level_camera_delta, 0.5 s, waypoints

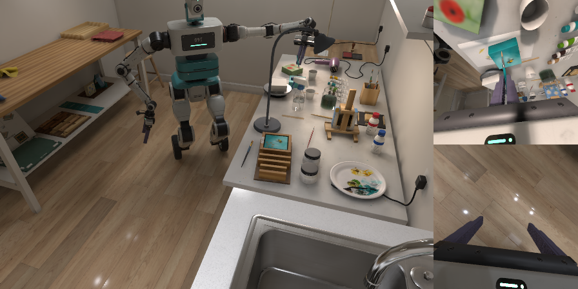R -563 1307 1858, -33 94 -8, -25 0 97, 128. L 494 763 1855, -30 73 -61, 90 0 -44, 6. Base. Camera 1651, -1 60 80, 100 2 0

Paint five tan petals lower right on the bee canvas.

L490504484477500510494 B500500500
